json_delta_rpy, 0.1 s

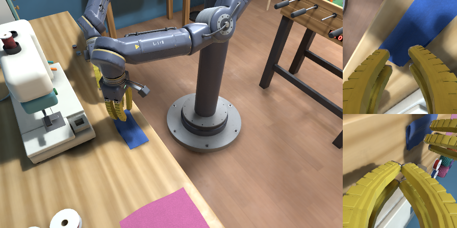R 705 -7 818, 42 66 -63, 33 53 78, 0. L 737 124 808, -2 -3 -100, 89 46 -3, 29. Camera 1055 633 1445, -49 -45 -75, -67 74 0

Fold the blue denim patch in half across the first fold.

{"left": {"position": {"x": -2.4, "y": -4.9, "z": 2.2}, "rotation": {"roll": -0.1, "pitch": 0.5, "yaw": 8.2}, "grip": 0.31}}
